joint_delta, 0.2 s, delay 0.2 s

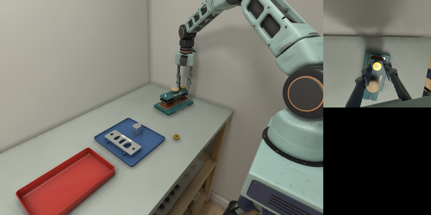R joints 36 53 6 70 -6 58 45, 550 -333 108, -1 0 -100, -96 -26 1, 40. Torso joints 432. Base. Camera 98 471 514, 51 -68 -52, -80 -61 1

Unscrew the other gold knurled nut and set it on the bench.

R500501500499500500500460 B500500500
